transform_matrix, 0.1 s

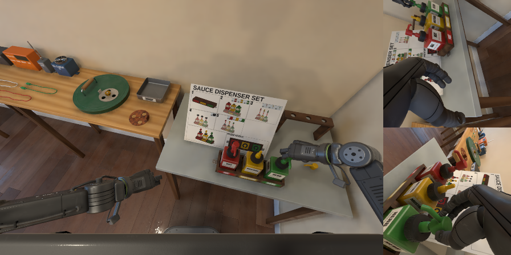R 386 -365 200, 29 -11 -95, 36 93 0, 18, tips 11 23 104, 21 53 105, 5 54 105, -8 36 47, -18 35 43. L 309 160 152, 41 11 -91, -26 97 0, 50, tips 12 -8 105, 20 -70 105, 5 -71 105, -8 -34 55, -18 -33 50. Base. Head 0 55. Camera 123 0 769, 57 0 -82, 0 -100 0
right matrix: -0.887 0.356 0.295 0.386 0.339 0.934 -0.110 -0.365 -0.314 0.003 -0.949 0.200; gripper: 0.018; thumb: 0.011 0.023 0.104; index: 0.021 0.053 0.105; middle: 0.005 0.054 0.105; ring: -0.008 0.036 0.047; little: -0.018 0.035 0.043
left matrix: -0.876 -0.257 0.409 0.309 -0.233 0.966 0.109 0.160 -0.423 0.001 -0.906 0.152; gripper: 0.050; thumb: 0.012 -0.008 0.105; index: 0.020 -0.070 0.105; middle: 0.005 -0.071 0.105; ring: -0.008 -0.034 0.055; little: -0.018 -0.033 0.050
base: 0.000 0.000 0.000
head: 0.001 0.960

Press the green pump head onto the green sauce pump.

right matrix: -0.884 0.364 0.293 0.387 0.347 0.931 -0.112 -0.365 -0.313 0.002 -0.950 0.199; gripper: 0.005; thumb: 0.011 0.024 0.104; middle: 0.006 0.054 0.105; ring: -0.009 0.035 0.047; little: -0.018 0.034 0.043
left matrix: -0.876 -0.257 0.409 0.309 -0.233 0.966 0.110 0.160 -0.423 0.001 -0.906 0.152; index: 0.019 -0.071 0.105; middle: 0.005 -0.070 0.105; ring: -0.008 -0.034 0.056; little: -0.018 -0.033 0.049
